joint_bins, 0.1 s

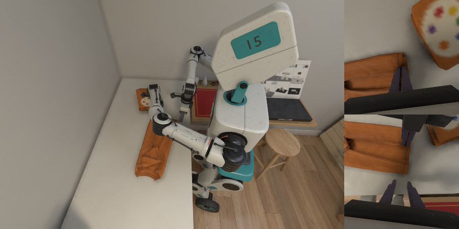R joints 98 35 -100 134 -95 82 95, 316 -103 847, 10 1 -99, 8 -100 0, 39. L joints 90 -10 -103 56 101 -83 -110, 476 -84 801, -7 3 -100, 8 -100 -3, 4. Torso joints 289. Base. Camera 197 559 1675, 17 -62 -77, -96 -29 1

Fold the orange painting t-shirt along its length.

128 128 128 128 128 128 128 78 128 129 128 129 128 128 128 8 128 128 128 128
